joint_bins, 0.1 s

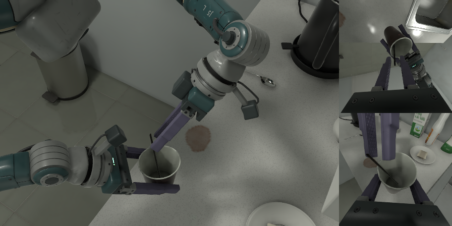R joints 17 37 -49 105 -145 31 2, 385 -37 106, 57 61 -55, 73 -68 0, 59. L joints 66 4 -56 46 -92 96 55, 358 -22 184, -36 -47 -80, 37 -87 34, 24. Torso joints 740. Camera 553 -313 723, -31 52 -80, 85 52 1

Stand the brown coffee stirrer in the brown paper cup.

128 128 128 128 128 128 128 187 129 131 129 134 129 131 132 76 128
